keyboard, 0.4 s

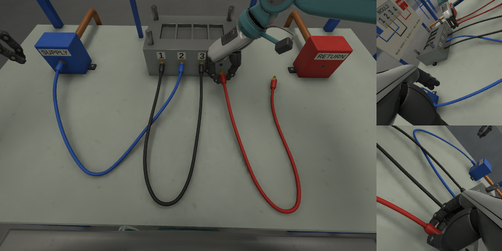R 96 358 375, 14 99 5, -99 14 5, 12, tips 14 32 124, 25 57 125, 7 59 125. L -413 253 290, 0 100 0, -78 0 -63, 96, tips 15 12 123, 21 -104 125, 4 -107 125. Base. Head 1 59. Camera 418, 0 86 52, 100 0 0

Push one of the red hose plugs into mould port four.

R> d1 f4 w23 e3 x12 thumb 1 4 -1 index -1 -3 -1 middle 0 -2 -1
